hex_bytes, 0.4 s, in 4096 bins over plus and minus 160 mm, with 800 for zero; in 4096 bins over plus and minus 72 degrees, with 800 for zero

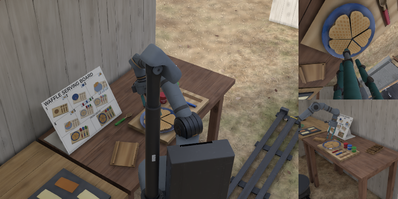R 32 1360 1655, 29 92 -27, 66 1 75, 48. Base. Camera 1468, 0 61 79, 100 0 0

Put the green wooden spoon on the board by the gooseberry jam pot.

BD84B77464BF7814DD9F2800800800
